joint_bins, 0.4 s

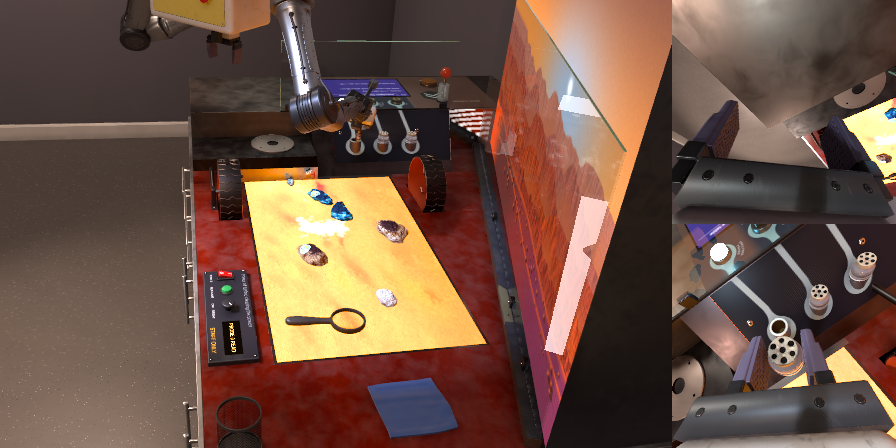R joints -33 32 1 115 46 -27 -16, 334 -329 957, 75 30 -58, 31 -95 -10, 38. L joints 12 39 -46 143 39 -115 68, 256 175 1077, 0 0 -100, 0 -100 0, 94. Torso joints 571. Base. Camera -1453 -1317 1757, 74 44 -50, 54 -84 6

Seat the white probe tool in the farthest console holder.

150 111 106 105 113 160 108 0 128 128 128 128 128 128 128 255 128 128 128 128
